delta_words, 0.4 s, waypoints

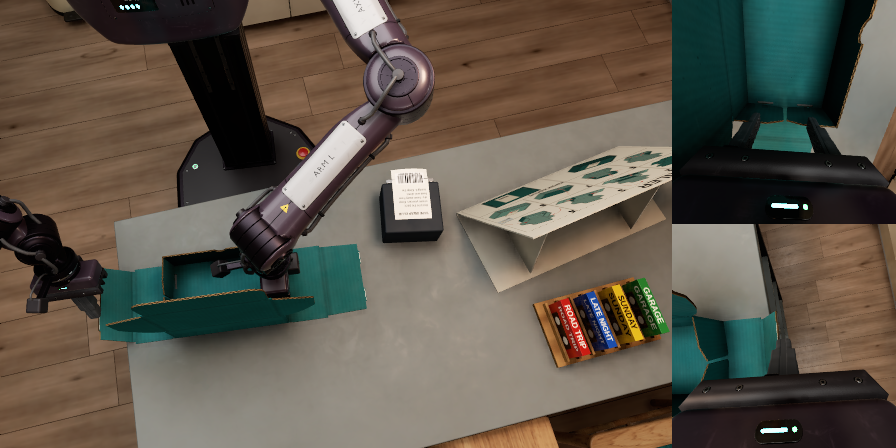R -466 996 164, 11 90 -41, -99 6 -14, 0. L -110 990 227, 0 100 -1, -12 1 99, 67. Base. Camera 1075, 0 95 32, 100 0 0

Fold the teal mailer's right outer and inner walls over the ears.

R right 30 down 25 tipaway 7 ccw 1 tipright 11 L right 2 down 10 away 4 tipaway 1 close 1 B500501500
